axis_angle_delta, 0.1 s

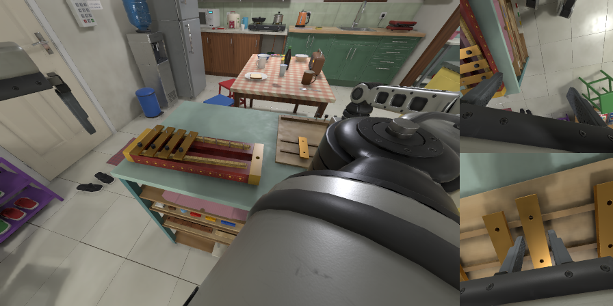R 51 -638 30, -6 13 -99, 91 41 0, 40. L 428 -21 275, 0 0 -100, 0 100 0, 110. Base. Head -51 44. Camera 92 -63 431, 45 -55 -70, -77 -63 0

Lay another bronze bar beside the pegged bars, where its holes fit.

right position: 0.0 0.0 -0.3; rotation: -0.68 -0.69 -0.24 0.1
left position: 0.0 0.0 0.0
base: 0.0 0.0 0.0
